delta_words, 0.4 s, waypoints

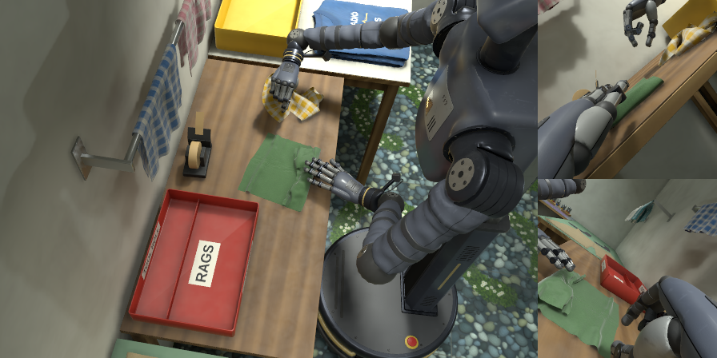R 90 1235 1068, -16 81 -56, -23 -59 -78, 10, tips 15 28 124, 15 64 125, 6 44 74, -10 40 66, -22 39 60. L 226 1341 846, -46 83 32, 68 56 -46, 30, tips 56 -104 75, 27 -144 97, 4 -154 102, -17 -144 98, -39 -121 88. Base. Camera 2099, 3 84 54, 100 -3 0

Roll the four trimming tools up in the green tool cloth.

R right 0 close 1t500500500i500500500m500500500r500500500l500500500 L left 4 down 6 away 1 tipaway 0 open 1t501500500i500500500m500500500r500500500l500498497
